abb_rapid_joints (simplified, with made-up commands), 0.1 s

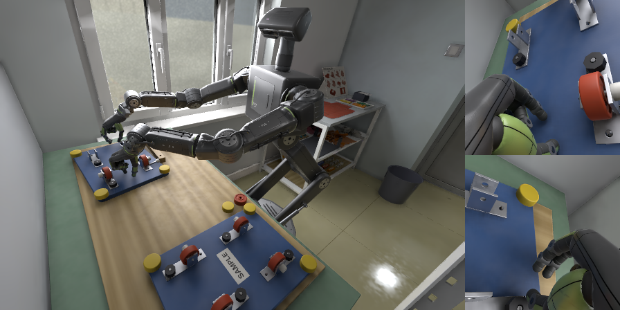R joints 63 20 -39 45 32 -61 18, 714 -278 51, 0 0 -100, 99 -11 0, 22, tips 17 31 123, 24 68 125, 7 69 125, -10 40 66, -21 39 60. L joints 68 6 -63 45 66 -54 -13, 656 -1 41, 0 0 -100, -71 71 -1, 15, tips 15 -26 124, 15 -68 125, 6 -44 74, -9 -40 66, -21 -39 59. Torso joints 343. Base. Camera 577 765 565, -37 -77 -52, -92 39 8
T_ROB_R: MoveAbsJ [63.0,20.1,-38.7,44.5,32.2,-60.8,18.0], v10, fine, tool0;
T_ROB_R: g_MoveTo 22.5;
T_ROB_R: Set_thumb [17.5,31.2,123.0];
T_ROB_R: Set_index [24.1,68.5,125.4];
T_ROB_R: Set_middle [6.6,68.8,125.2];
T_ROB_R: Set_ring [-10.2,39.9,66.4];
T_ROB_R: Set_little [-21.1,38.8,59.7];
T_ROB_L: MoveAbsJ [68.5,5.8,-63.4,45.1,66.1,-54.2,-13.5], v10, fine, tool0;
T_ROB_L: g_MoveTo 14.7;
T_ROB_L: Set_thumb [15.0,-26.0,124.4];
T_ROB_L: Set_index [15.1,-67.9,125.4];
T_ROB_L: Set_middle [6.4,-43.5,74.4];
T_ROB_L: Set_ring [-9.5,-40.2,65.5];
T_ROB_L: Set_little [-21.1,-39.1,59.2];
Set_torso [342.5];
Set_base [0.0,0.0,0.0];

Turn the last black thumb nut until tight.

T_ROB_R: MoveAbsJ [58.6,23.5,-38.3,54.4,31.6,-64.6,21.4], v400, fine, tool0;
T_ROB_R: g_MoveTo 27.5;
T_ROB_R: Set_thumb [13.3,25.6,124.6];
T_ROB_R: Set_index [24.1,68.4,125.3];
T_ROB_R: Set_middle [6.6,68.3,124.9];
T_ROB_R: Set_ring [-10.2,39.8,66.5];
T_ROB_R: Set_little [-21.5,38.9,59.1];
T_ROB_L: MoveAbsJ [67.5,5.7,-63.7,44.4,66.0,-53.2,-14.0], v80, fine, tool0;
T_ROB_L: g_MoveTo 12.9;
T_ROB_L: Set_thumb [16.8,-28.6,124.4];
T_ROB_L: Set_index [13.9,-69.8,126.3];
T_ROB_L: Set_middle [6.4,-43.5,74.5];
T_ROB_L: Set_ring [-9.5,-40.2,65.6];
T_ROB_L: Set_little [-21.4,-39.1,60.1];
Set_base [0.0,-0.1,0.0];
